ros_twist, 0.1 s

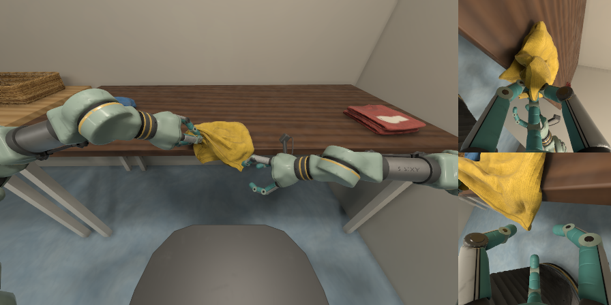R 450 -79 760, 46 68 -57, -5 -62 -78, 68, tips 0 -42 146, 36 21 147, -37 21 147. L 499 101 866, 62 -51 -59, 71 6 70, 1, tips 0 8 147, 8 -6 148, -6 -6 148. Base. Head 0 40. Camera 109 0 1132, 76 0 -65, 0 -100 0

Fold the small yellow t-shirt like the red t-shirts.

right_twist: {linear: {x: 0.034, y: 0.067, z: -0.017}, angular: {x: -0.10, y: -0.10, z: 0.03}}
right_gripper: {position: 0.068}
right_thumb: {thumb_x: 0.000, thumb_y: 0.000, thumb_z: 0.000}
right_index: {index_x: 0.000, index_y: 0.000, index_z: 0.000}
right_middle: {middle_x: 0.000, middle_y: 0.000, middle_z: 0.000}
left_twist: {linear: {x: 0.000, y: 0.000, z: 0.000}, angular: {x: 0.00, y: 0.00, z: 0.00}}
left_gripper: {position: 0.049}
left_thumb: {thumb_x: 0.000, thumb_y: 0.000, thumb_z: 0.000}
left_index: {index_x: 0.000, index_y: 0.000, index_z: 0.000}
left_middle: {middle_x: 0.000, middle_y: 0.000, middle_z: 0.000}
cmd_vel: {linear: {x: 0.000, y: 0.000}, angular: {z: 0.00}}
head: {pan: 0.00, tilt: 0.00}
